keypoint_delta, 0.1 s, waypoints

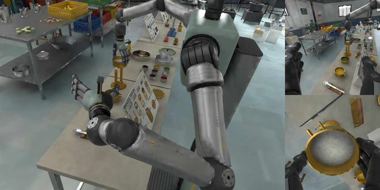R -110 649 1317, 1 100 0, 73 -1 -68, 105, tips 0 -61 146, 23 56 147, 0 61 147, -23 57 147. L -130 389 569, -25 7 96, 95 19 24, 126, tips 0 76 145, 23 -74 147, 0 -74 147, -23 -74 147. Base. Camera 888, 5 59 81, 100 -9 0

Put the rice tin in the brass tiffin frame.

R496504501510500488490500508t500531500i500486501m500480501r500485501 L500500499 B500500499
